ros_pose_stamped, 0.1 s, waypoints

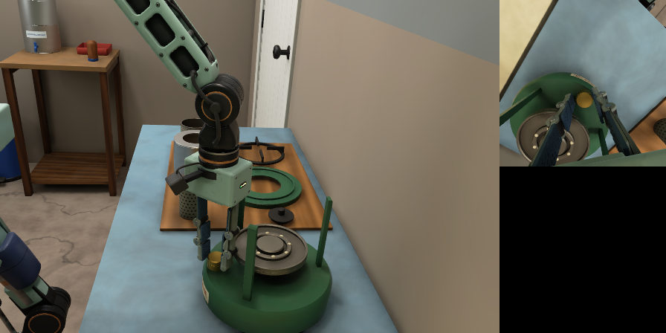R 537 -166 92, 1 0 -100, -79 61 -1, 37. Base. Camera 497 -784 568, 13 89 -44, 99 -11 7
pose: {position: {x: 0.5373, y: -0.1664, z: 0.0922}, orientation: {x: -0.440, y: 0.898, z: -0.003, w: 0.002}}
gripper: {position: 0.0366}
base: {forward: 0.0000, left: 0.0000, turn_left: 0.000}

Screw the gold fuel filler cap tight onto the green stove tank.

pose: {position: {x: 0.5371, y: -0.1659, z: 0.0918}, orientation: {x: -0.439, y: 0.898, z: -0.002, w: 0.002}}
base: {forward: -0.0002, left: -0.0002, turn_left: 0.000}
